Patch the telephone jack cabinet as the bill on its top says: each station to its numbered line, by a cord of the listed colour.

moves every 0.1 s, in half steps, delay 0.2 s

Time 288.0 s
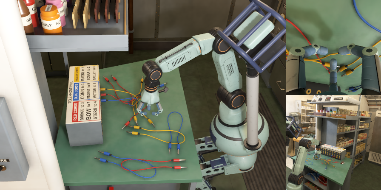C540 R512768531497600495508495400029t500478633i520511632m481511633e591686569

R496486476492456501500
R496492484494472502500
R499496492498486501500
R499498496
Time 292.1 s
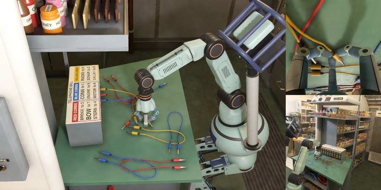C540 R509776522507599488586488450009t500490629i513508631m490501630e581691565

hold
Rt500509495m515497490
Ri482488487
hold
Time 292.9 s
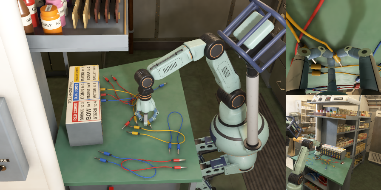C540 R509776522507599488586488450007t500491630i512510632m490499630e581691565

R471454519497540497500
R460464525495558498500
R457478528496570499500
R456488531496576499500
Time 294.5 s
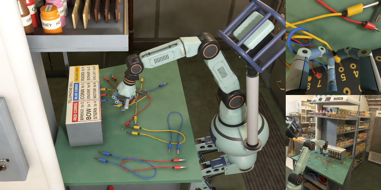C540 R476767541473596491434475430007t500491630i511510633m490499630e576693568

R478506497
R491502499501500502500i486488489
hold
hold
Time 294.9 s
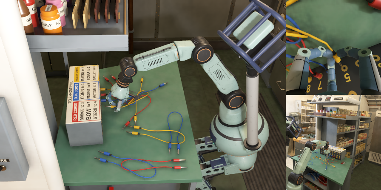C540 R468770541472596494429475434007t500491631i511510633m490499630e570698566

hold
R496502499499492503500
R494502500498486505500
R489502500499490504500
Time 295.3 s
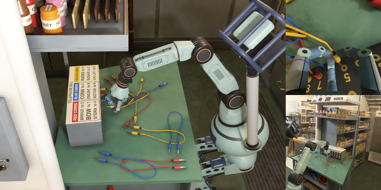C540 R468770541471596494429474434007t500491631i511511633m490499630e570698566

R489500498
R486498497
R487498498
R489498498
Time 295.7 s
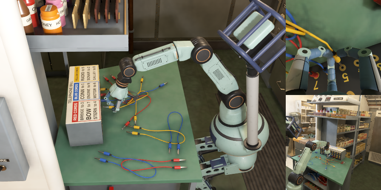C540 R466770541469595491434472430007t500491631i511511633m490499630e569698566

R489498498
hold
R498500501
hold
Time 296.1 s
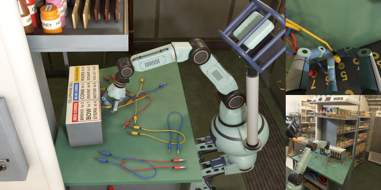C540 R463770540469595491434472430007t500491631i511510633m490499630e567700566

hold
hold
R500496500
R500494500499500503500
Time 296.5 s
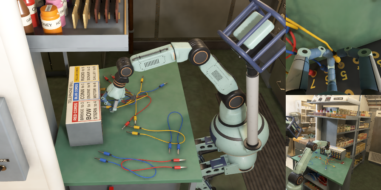C540 R463770541469595491434472430007t500491631i511510633m490499630e567700566

R497492499497500510500
R496490499496500518500
R493490498494500525500
R491496499492500531500t500507495i485487488m513499492
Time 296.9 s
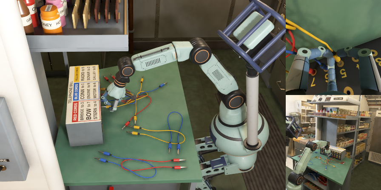C540 R463768540465593490436468430007t500491631i511511633m490499630e568699566

R489500500490500531500
R489500500492500531500t500508495i485487487m514499491
R489498500492500531500
R489498500493500528500t500509494i483486485m515499490
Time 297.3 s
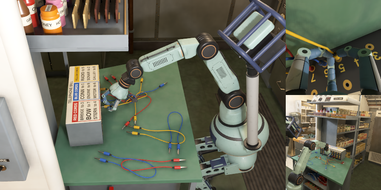C540 R460767540445582484445451433007t500491630i511510633m491498630e576694568

R489500500495500517500t500511493i481486484m516498489
hold
hold
R484500497499502504500i482486484
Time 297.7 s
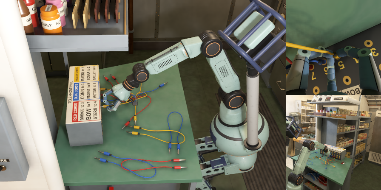C540 R459767540434572481453440435006t500491630i511510633m491497630e580691570

R475500496
R473500495499500504500
R475500496499500504500
R482498498
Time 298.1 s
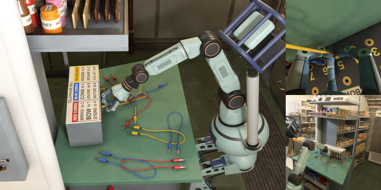C540 R457767539432571481454439436006t500491630i511510633m491497630e579692569

hold
hold
R491500499t500511494m515498490
R500500500t500507496i487489489m510500493
R500500500t500499500i496495496m501505499
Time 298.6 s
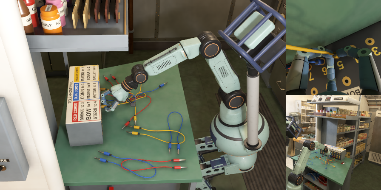C540 R456767539431570481455438436007t500490630i511509633m491497629e578692569

R500500500t500494502i503498499m494509502
R507500502t500493503i504499499m494510503
R516500503t500493503i503498499m494510503
R520492503499500498500t500497501i502498499m497510502
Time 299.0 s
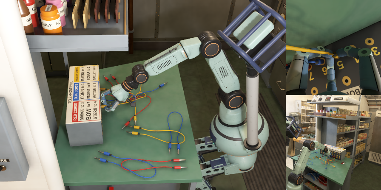C540 R456767539431570481455438436010t500488630i512510633m489498630e579692569

R522484501502502493500i501499500m499507501
R524470502503506484500i500501500m501502500
R525456504506510476500t500501500m501499500
R523446504506512470500m501498500
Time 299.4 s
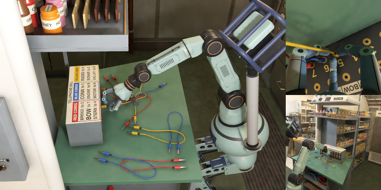C540 R460765540432571482453439436020t500482633i515508632m484510633e583690570

R518446504506512468500m501498500
R514458503505510473500
R509472501504508482500
R504486499501504491500
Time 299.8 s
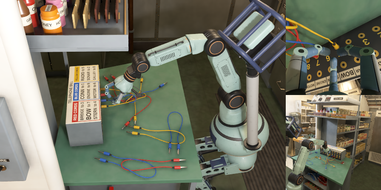C540 R466755541446584490437453438019t500483633i515509632m485509633e583690569

hold
R500500500
hold
R499500503t500495500i504502500m496503500
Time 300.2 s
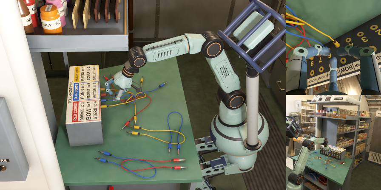C540 R467751541454588493431459440018t500483633i515509632m485508633e581691568

R499502515499504498500
R496504531499510496500
R493508558499516492500m498501500
R489514583498524488500
R488516596495528487500
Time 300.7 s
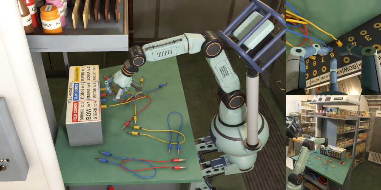C540 R467751545455589494429460442027t500479633i518511632m482511633e580691569

R487516600495530487500
R486514603495530487500
R486516603495530487500
R488516602493530488500
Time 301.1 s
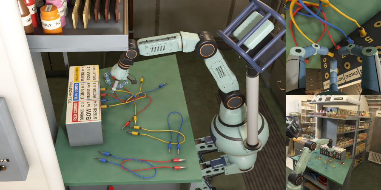C540 R465755565463593500415466459028t500478633i519511632m481511633e575694572

R488516602493530488500
R486516603491530488500
R485516601491530488500
R487516600492528490500
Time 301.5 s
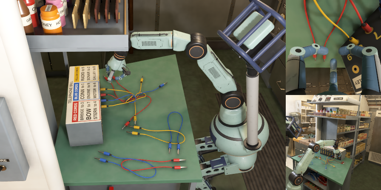C540 R462758588473596502405474481028t500478633i519511632m481511633e566700578

R488514590493526492500
R492510567494520494500
R495506540497512497500
R498502518
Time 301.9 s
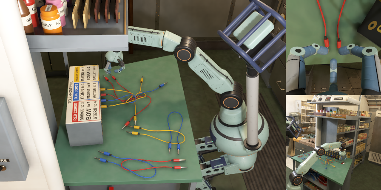C540 R459761609481598500402481504028t500478633i519511632m481511633e555712588

hold
R500502500500500500500
hold
R499500498
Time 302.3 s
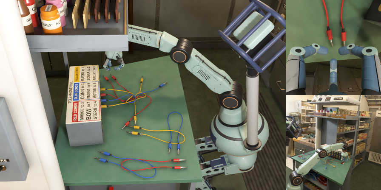C540 R458762615482598500402482509028t500478633i519511632m481511633e552716592

R505498492500506500500
R512500485500514500500
R518500479500522500500
R522500473499524498500
